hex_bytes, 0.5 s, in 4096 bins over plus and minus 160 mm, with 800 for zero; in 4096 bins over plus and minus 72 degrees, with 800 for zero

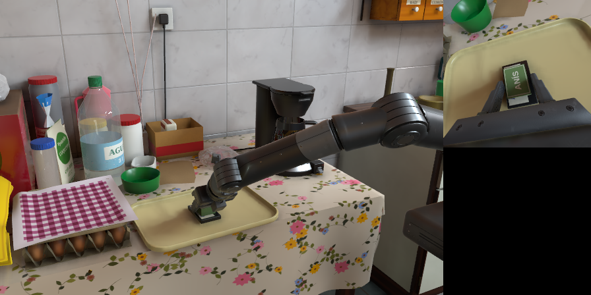R -51 567 1055, -31 71 63, 90 -1 44, 57. Camera 605, 0 34 94, 100 0 0

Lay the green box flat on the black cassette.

8968006498008008002E6
